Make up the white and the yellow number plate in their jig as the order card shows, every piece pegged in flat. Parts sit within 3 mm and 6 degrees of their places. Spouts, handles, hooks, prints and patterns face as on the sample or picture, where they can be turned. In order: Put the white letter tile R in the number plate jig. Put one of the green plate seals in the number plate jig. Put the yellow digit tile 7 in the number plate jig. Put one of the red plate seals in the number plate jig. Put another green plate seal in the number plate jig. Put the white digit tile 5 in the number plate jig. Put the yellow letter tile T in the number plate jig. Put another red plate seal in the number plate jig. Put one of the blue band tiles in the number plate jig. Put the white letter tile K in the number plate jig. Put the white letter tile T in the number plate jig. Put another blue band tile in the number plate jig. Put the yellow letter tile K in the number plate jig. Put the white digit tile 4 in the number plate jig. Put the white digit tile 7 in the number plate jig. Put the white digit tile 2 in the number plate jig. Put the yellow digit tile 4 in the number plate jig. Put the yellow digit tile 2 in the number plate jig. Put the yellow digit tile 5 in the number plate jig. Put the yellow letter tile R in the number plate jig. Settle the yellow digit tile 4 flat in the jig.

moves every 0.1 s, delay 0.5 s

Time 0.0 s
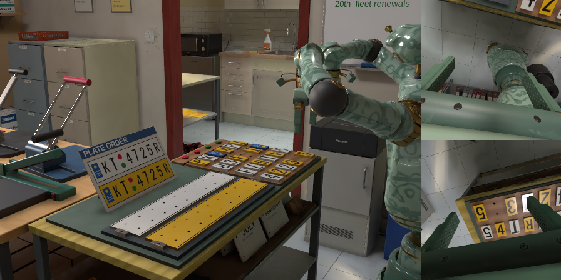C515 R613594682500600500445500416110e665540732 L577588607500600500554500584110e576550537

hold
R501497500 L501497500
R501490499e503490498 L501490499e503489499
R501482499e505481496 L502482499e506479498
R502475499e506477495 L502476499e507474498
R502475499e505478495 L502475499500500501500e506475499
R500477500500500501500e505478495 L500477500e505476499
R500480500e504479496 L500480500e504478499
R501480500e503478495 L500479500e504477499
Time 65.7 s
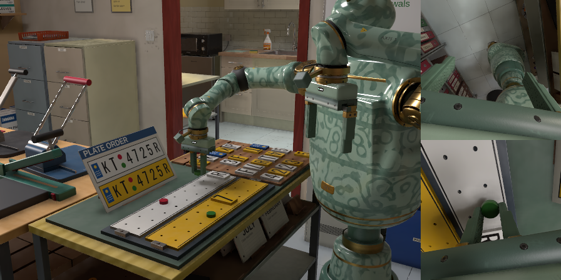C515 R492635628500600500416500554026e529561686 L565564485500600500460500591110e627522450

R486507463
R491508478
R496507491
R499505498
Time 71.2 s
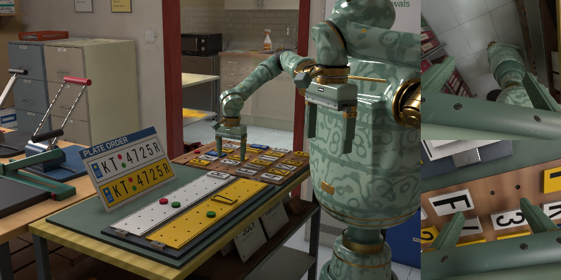C515 R524635676499600500416500554090e574545710 L565564485500600500460500591110e627522450

R544500541e535488488
R545501540500500500500e527484487
R546502538e512477489
R544505535e502479492
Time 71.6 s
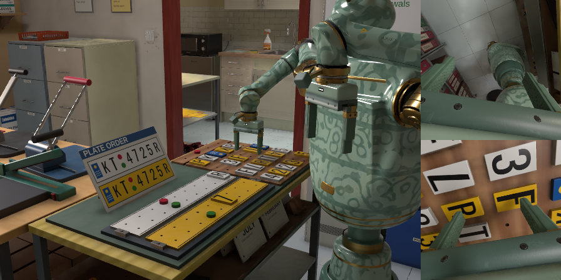C515 R542635696500600500416500554090e596537709 L565564485500600500460500591110e627522450

R540508532501501500500e498487496
R529510523e496495499
R519510514e495500502
R509508507e493501503
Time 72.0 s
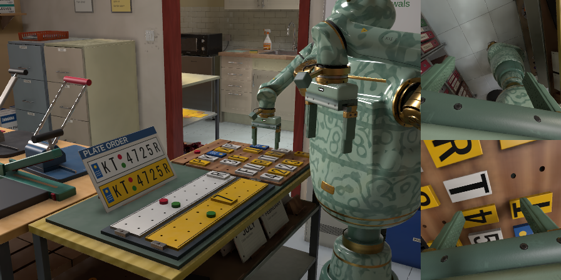C515 R559635712500600500416500554090e611531704 L565564485500600500460500591110e627522450

R503505502e492500503
hold
hold
R500500500
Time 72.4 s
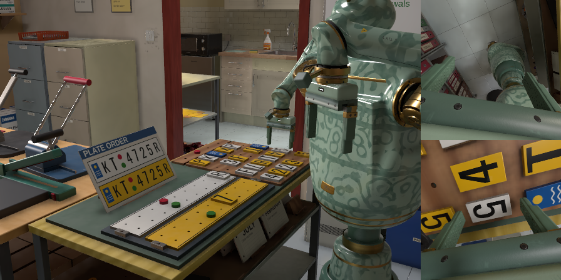C515 R577639726500600500416500554090e611525701 L565564485500600500460500591110e627522450

hold
hold
hold
hold
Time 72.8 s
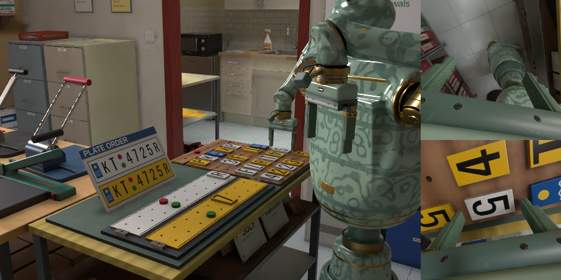C515 R579641727500600500416500554090e609525702 L565564485500600500460500591110e627522450

R499500499
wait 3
R501502500500499500500
R501504499
R500506499500499500500
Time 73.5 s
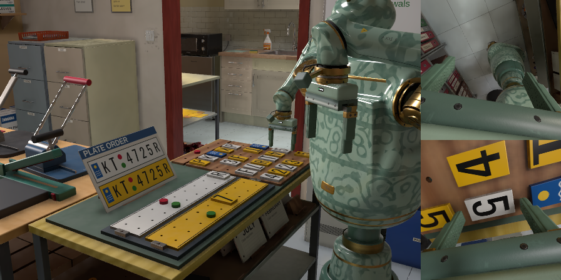C515 R578641727500600500416500554090e609525703 L565564485500600500460500591110e627522450

R499507500
R500506500
R501503500500500500460
R500501500500500500460
R500500500500500500460
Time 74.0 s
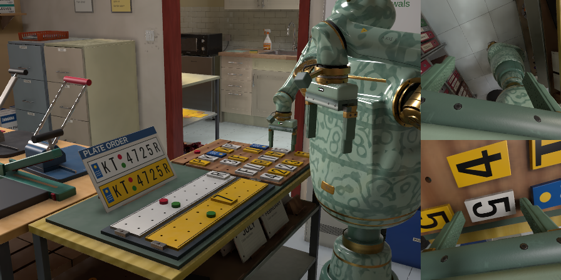C515 R578642726500600500415500553090e608526703 L565564485500600500460500591110e627522450

R500500500500500500490
R500499500500500500490
R500497500500500500490
R500494500
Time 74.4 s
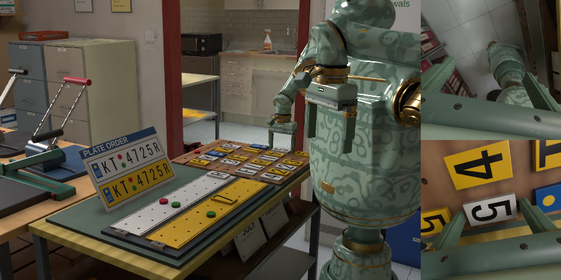C515 R578644726500600500415500553075e608528704 L565564485500600500460500591110e627522450

R500490500
R499486499e499488496
R492485496e490484496
R483486491
R469488484
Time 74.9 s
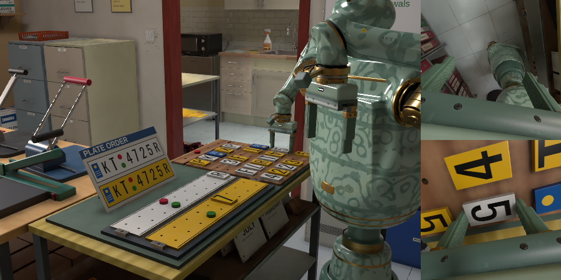C515 R578644726500600500415500553075e608527704 L565564485500600500460500591110e627522450

R459491477
R453496471
R451499467e462498503
R451500464e465502503
